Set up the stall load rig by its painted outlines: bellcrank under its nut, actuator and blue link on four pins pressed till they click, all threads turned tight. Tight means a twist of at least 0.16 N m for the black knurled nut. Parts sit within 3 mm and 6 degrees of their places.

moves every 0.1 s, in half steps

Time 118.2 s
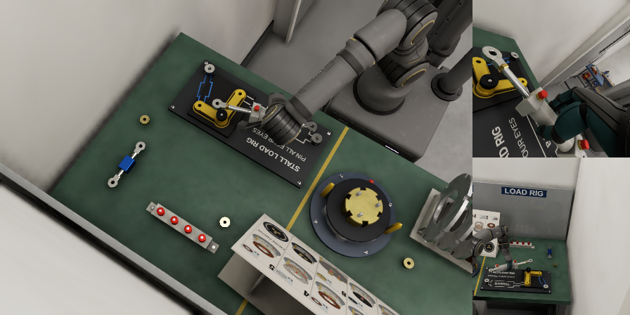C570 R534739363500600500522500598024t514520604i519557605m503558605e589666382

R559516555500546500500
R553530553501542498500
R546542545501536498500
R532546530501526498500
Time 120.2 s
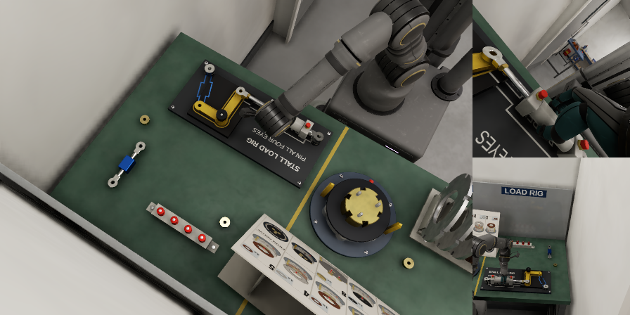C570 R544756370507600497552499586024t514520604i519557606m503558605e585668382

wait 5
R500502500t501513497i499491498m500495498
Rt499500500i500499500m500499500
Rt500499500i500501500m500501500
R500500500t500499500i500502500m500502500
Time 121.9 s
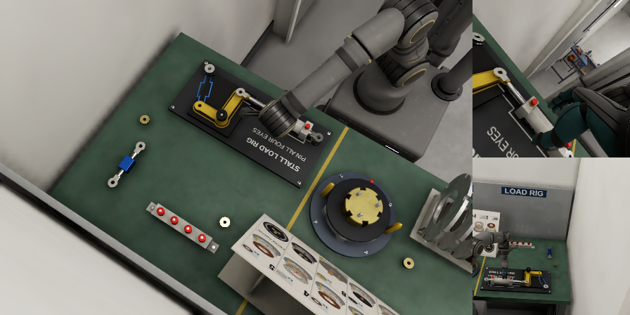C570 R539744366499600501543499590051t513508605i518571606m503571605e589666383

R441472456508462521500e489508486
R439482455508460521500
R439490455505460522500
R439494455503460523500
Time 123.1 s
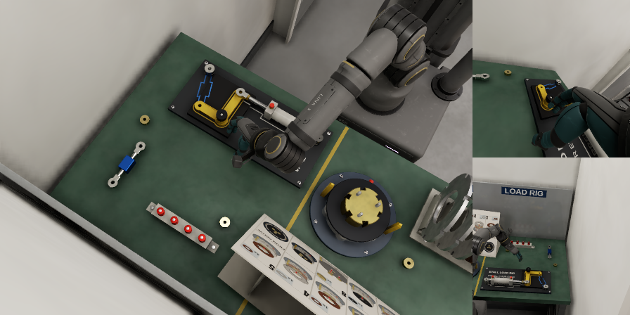C570 R509741345467594494480500598051t513507605i518571606m503571605e585670375

R483500490499490502500
hold
hold
hold
B500499500
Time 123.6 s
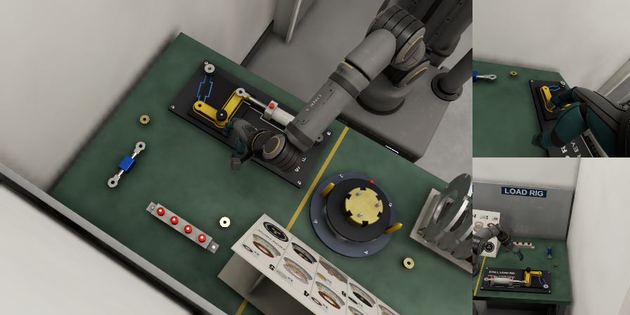C570 R508741344466594492477500597051t513507605i518571606m503571605e584671375

B500491500
B500477500
R497500503 B500461500
B500450500
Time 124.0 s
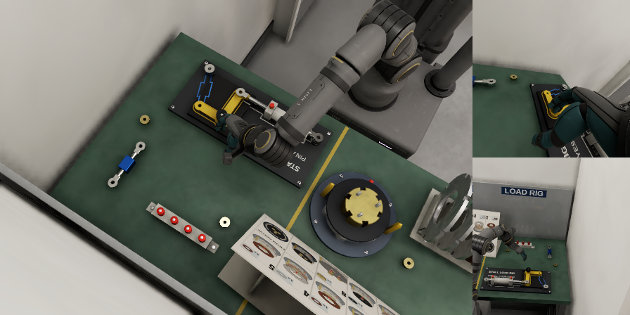C570 R501741349466594492477500597051t513507605i518571606m503571605e577671379

B500444501
B500446501
B500454500
B500466500
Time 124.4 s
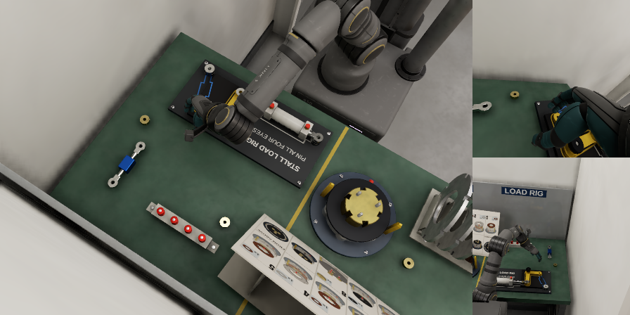C570 R482741361467594492477500597051t513507605i518571606m503571605e558671391

B500482500
hold
hold
hold
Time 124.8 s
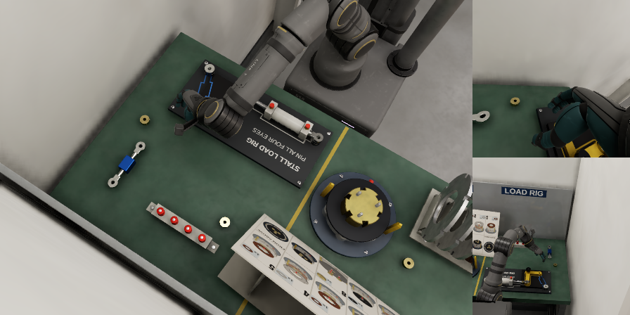C570 R478741362466594492477500597051t513507605i518571606m503571605e554671393

hold
hold
hold
R483500488500490500500
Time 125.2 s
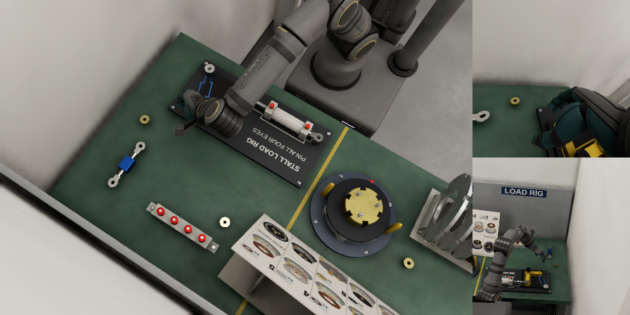C570 R478741363466594492477500597051t513507605i518571606m503571605e554671393

R465500475500478500500
R445500462500466500500
R433498454500458500500
R426498451500454500500
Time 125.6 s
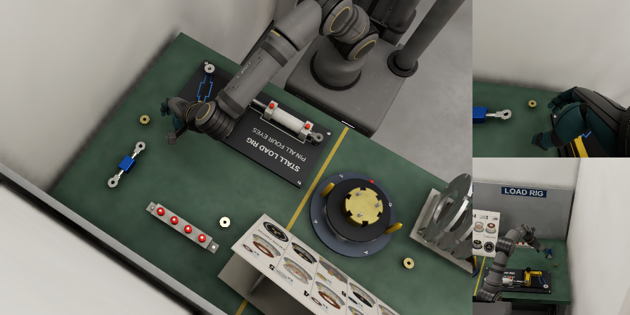C570 R469741356469594486458500591051t513507605i518571606m503571605e551673392

R422500449500452500500
R422502449500452500500
R423504447499452502500
R423508447499452502500
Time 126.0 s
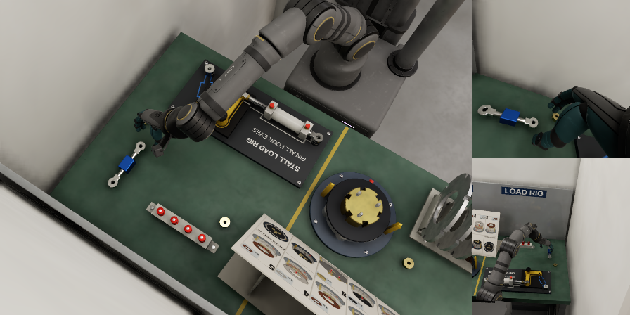C570 R456742347474594478434500575051t513507605i518571606m503571605e545678390

R423516447499452502500
R427532452500456500500
R438546459500460500500
R456552471499472502500
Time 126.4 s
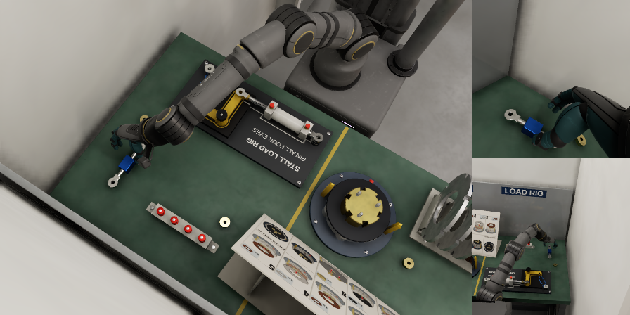C570 R444747338481594473417500556051t513507605i518571606m503571605e537688388

R475548482497484501500
R488534492
hold
hold
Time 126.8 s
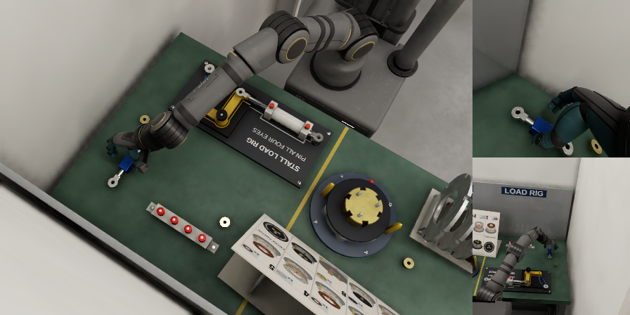C570 R442753337482594471415500552051t513507605i518571606m503571605e534692387

hold
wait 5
R500514500500498500500t500505500i500497500m500495500
R499530502
R499542502t500505500i500497500m500495500e491512500
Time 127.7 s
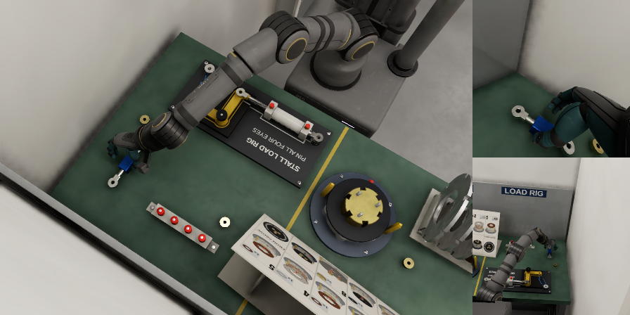C570 R442755337482594471415500552045t513511605i518569606m503568605e534693387

R499542502t500504500i500496500m500495500e491514500
R501534503t500504500i500495500m500495500e494510499
R502522501t500504500i500494500m500495500e496508498
R500510500t500504500i500494500m500495500e499504497
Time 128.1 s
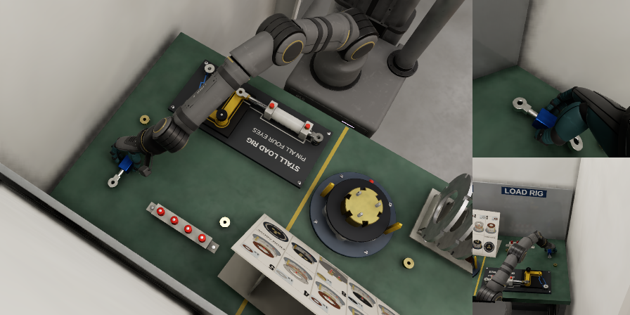C570 R442761337482594471414500552035t513515605i518564606m503562605e533694387

R500504500t500504500i500493500m500494500e498502499
Rt500505500i500493500m500494500
Rt500505500i500493500m500494500
Rt500505500i500493500m500500499
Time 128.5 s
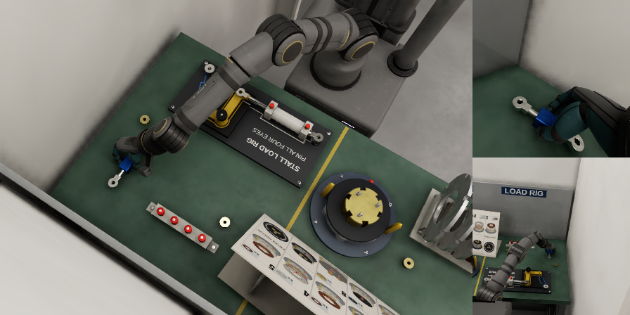C570 R442762337482594471414500552023t513519605i518556606m503556606e532695387

Rt500504499i500496499m500498499
Rt501512497i500492497m500496498
Rt501519494i499488495m500493498
Rt502522493i499486495m500493498
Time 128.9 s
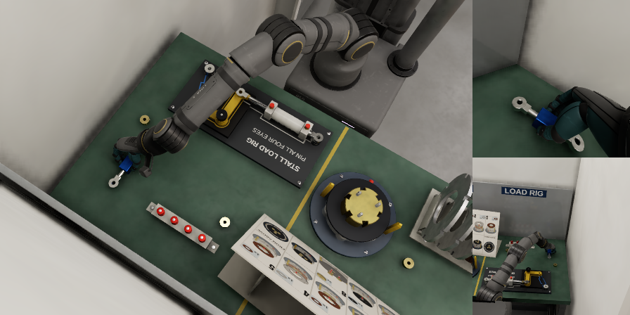C570 R442762337482594471414500552021t513521605i518554605m503555605e532695387

Ri499486495m500492498
hold
R500496500
R500478500
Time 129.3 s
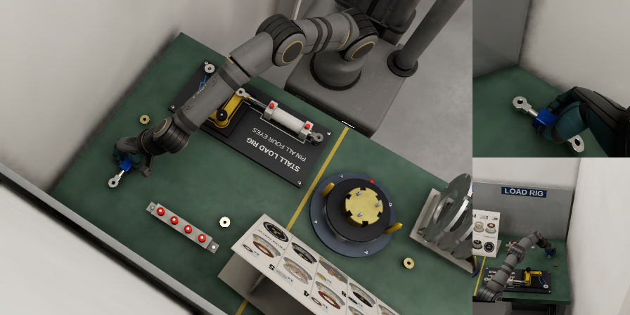C570 R442762337482594471414500552020t513521605i518554605m503554605e532695387

R502454501
R506418507
R513392515499498502500
R527386532500494500500
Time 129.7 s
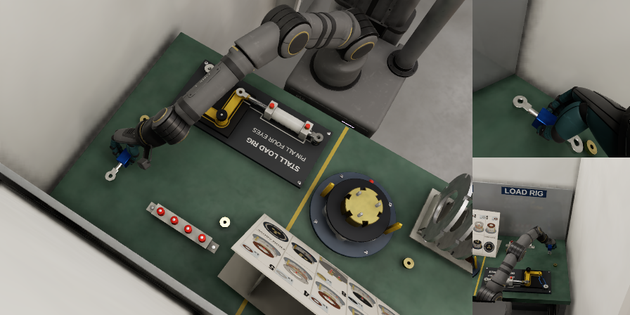C570 R443748339482594470414500551020t513521605i518554605m503554606e535690389

R544394553500490500500
R561420574502486501500
R573446590502484501500
R581474598500482500500
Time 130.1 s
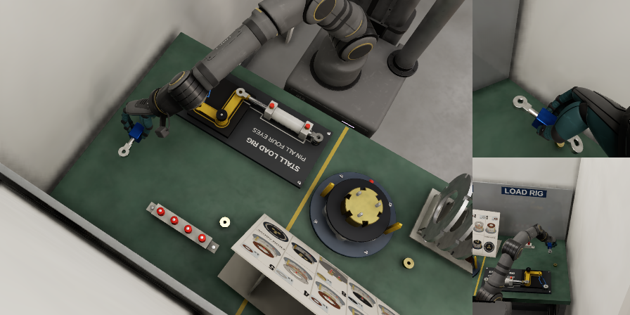C570 R454735351484594469410499544020t513521605i518554605m503554606e546674399

R585490604501482498500
R586498605501482498500
R586500605501482498500
R585502604501482498500
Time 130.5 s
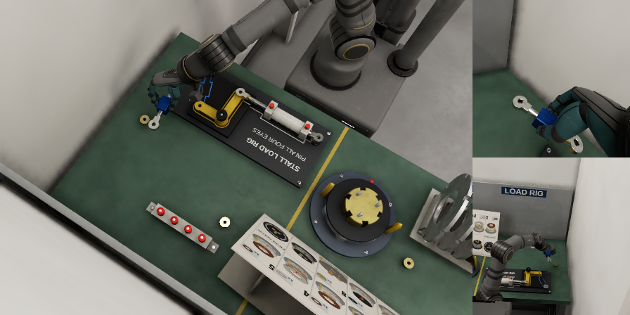C570 R469734369487594468406499534020t513521605i518554605m503554606e563663409

R585506604501482498500
R582518601501482498500
R577530596500482500500
R564550582500486500500
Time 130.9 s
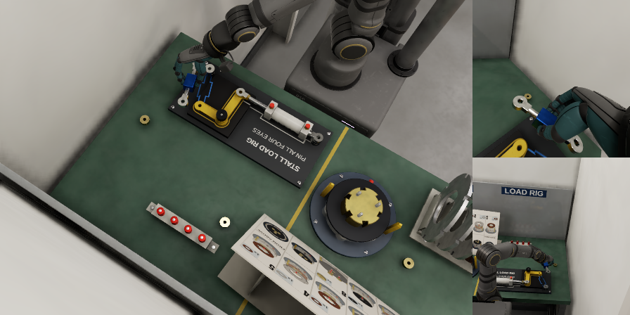C570 R483738386491594466403499523020t513521605i518554605m503554606e580660412

R546564563500490500500
R527568538
R513558519503496499500
R505536509
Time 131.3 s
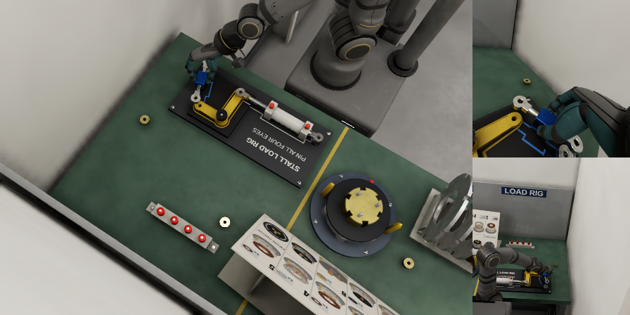C570 R488748392492594466402499520020t513521605i518554605m503554606e581660414

hold
hold
Rt501521493m501492496
hold
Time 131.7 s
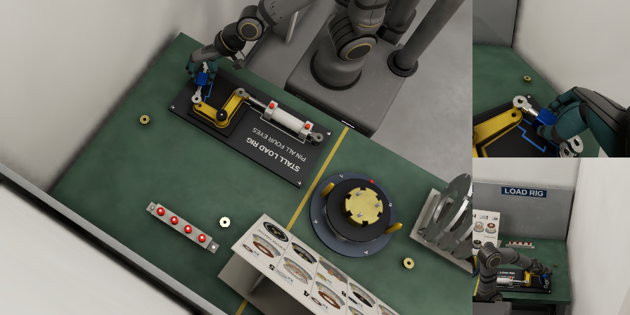C570 R488749393493594467402499520020t513521605i518554605m503554605e580660415

hold
hold
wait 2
R503514497
R509528495501498498500
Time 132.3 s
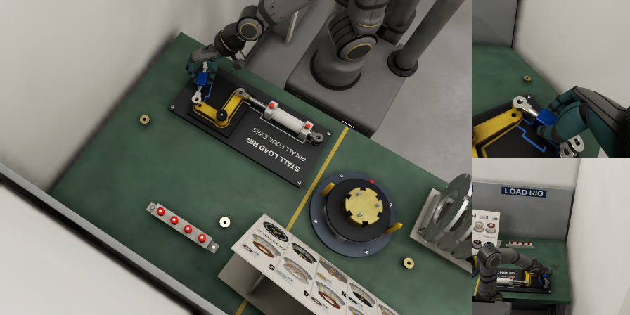C570 R488750393492594467402499520020t513521604i518554605m504554605e580660415

R509536495
R505530498
R502518501501498498500e488502497
hold
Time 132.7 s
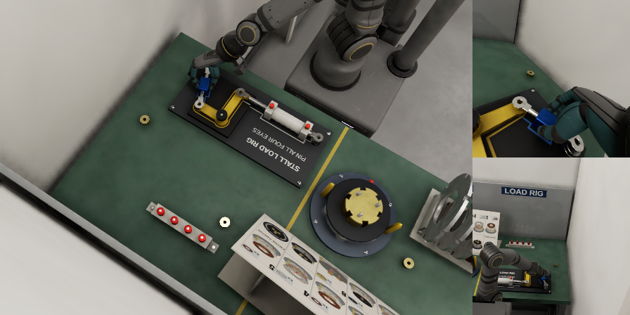C570 R490755392494594467402500519020t513521604i518554605m504554605e578661414

hold
hold
hold
hold
R498502499t501511497i500493498m500496498
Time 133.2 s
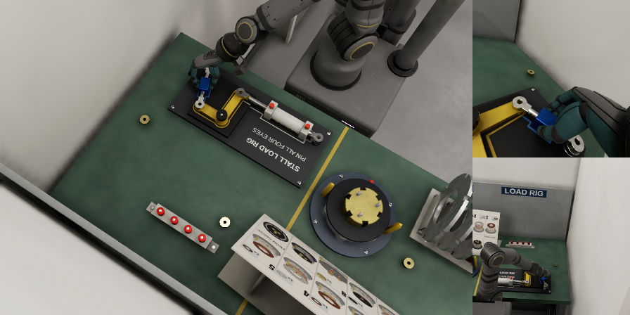C570 R490755392495594468402501518020t513521604i518554605m504554605e577660414

Rt500501500i500500501m500499500
Rt500499500i500501500m500501500
Rt500499500i500502500m500502500
R501500498t500499500i500502499m500502500
R499496497t500498500i500503500m500503500
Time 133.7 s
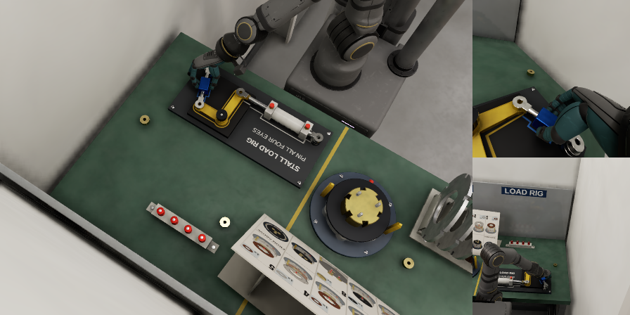C570 R490755392495594468402501518025t513519605i518556606m503556605e577660414

R499482497t500493500i500509500m500508500
R499470497t500494500m500508500
R500458496t500496500
R499446473504492500500t500499500m500503500
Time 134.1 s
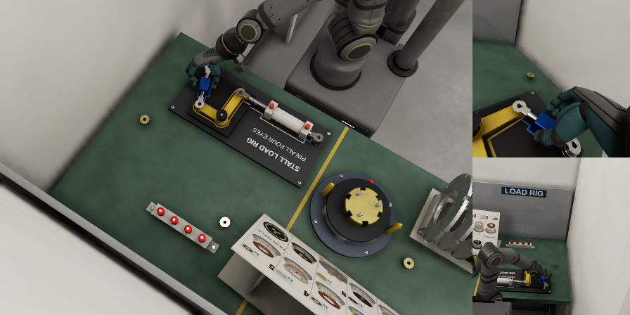C570 R490751392494594467402500518039t513513605i518565606m503564605e580660414

R500436443507480499500
R499444410509468500500
R500462388512460499500
R499482377513456501500
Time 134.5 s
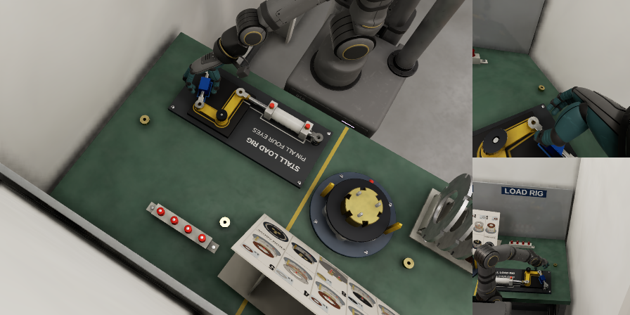C570 R490742379499596472400500502040t513513605i518565606m503566605e582660413

R500492373513454501500
R501498371513454501500
R501498371512454503500
R501500371512456503500
